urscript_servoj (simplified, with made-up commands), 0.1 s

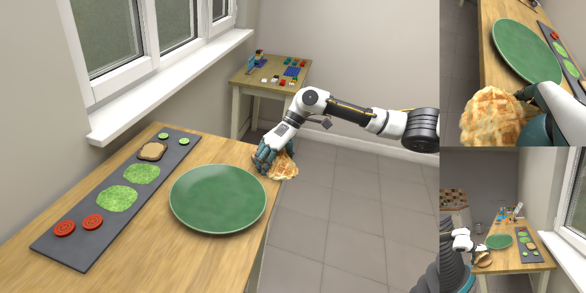R joints 20 38 78 67 -78 -54, 490 -407 13, 1 2 -100, 69 73 2, 96, tips 16 -19 119, 21 104 125, 4 105 125, -12 99 121, -28 99 105. Torso joints 424. Base. Camera 534 338 582, 15 -81 -57, -98 -20 2
servoj([0.3558, 0.6594, 1.3634, 1.1625, -1.3575, -0.9473])
rq_move(0)
set_thumb([0.016, -0.019, 0.119])
set_index([0.021, 0.104, 0.125])
set_middle([0.004, 0.105, 0.125])
set_ring([-0.012, 0.099, 0.121])
set_little([-0.028, 0.099, 0.105])
set_torso([0.424])
set_base([0.000, 0.000, 0.0000])

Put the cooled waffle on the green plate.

servoj([0.3557, 0.6608, 1.3673, 1.1608, -1.3611, -0.9429])
set_thumb([0.016, -0.009, 0.122])
set_index([0.021, 0.098, 0.127])
set_middle([0.004, 0.102, 0.126])
set_ring([-0.012, 0.098, 0.121])
set_little([-0.027, 0.099, 0.106])
set_base([0.000, 0.000, 0.0001])
